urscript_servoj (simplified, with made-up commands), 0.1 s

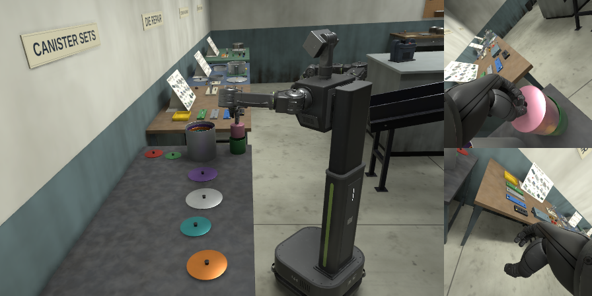R joints 109 79 -111 104 85 -50 12, 528 -378 272, 0 0 -100, 97 25 0, 44, tips 13 11 104, 20 67 105, 5 68 105, -9 34 55, -18 32 50. L joints 96 43 -111 95 87 -36 10, 573 123 204, -1 0 -100, -71 71 1, 7, tips 13 -30 104, 20 -51 105, 5 -47 105, -9 -36 47, -18 -35 43. Torso joints 770. Base. Camera -879 1391 908, 72 -56 -41, -63 -77 -5
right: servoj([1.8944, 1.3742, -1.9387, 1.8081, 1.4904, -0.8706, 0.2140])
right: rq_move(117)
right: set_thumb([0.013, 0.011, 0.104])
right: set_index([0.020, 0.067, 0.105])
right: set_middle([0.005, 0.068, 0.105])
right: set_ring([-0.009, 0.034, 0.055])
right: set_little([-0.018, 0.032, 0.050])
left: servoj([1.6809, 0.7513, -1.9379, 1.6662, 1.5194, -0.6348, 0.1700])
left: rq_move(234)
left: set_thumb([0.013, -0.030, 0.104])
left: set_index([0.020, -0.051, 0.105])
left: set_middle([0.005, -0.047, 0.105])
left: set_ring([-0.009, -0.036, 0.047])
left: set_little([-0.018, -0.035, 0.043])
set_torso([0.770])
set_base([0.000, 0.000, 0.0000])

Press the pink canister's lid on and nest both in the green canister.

right: servoj([1.8948, 1.3759, -1.9385, 1.8102, 1.4900, -0.8712, 0.2144])
right: rq_move(116)
right: set_index([0.020, 0.068, 0.105])
right: set_little([-0.017, 0.032, 0.050])
left: servoj([1.6726, 0.7298, -1.9330, 1.6407, 1.5196, -0.6262, 0.1684])
left: rq_move(255)
left: set_thumb([0.014, -0.046, 0.098])
left: set_index([0.019, -0.042, 0.103])
left: set_middle([0.005, -0.038, 0.101])
left: set_ring([-0.009, -0.035, 0.047])
set_base([0.000, 0.000, -0.0003])
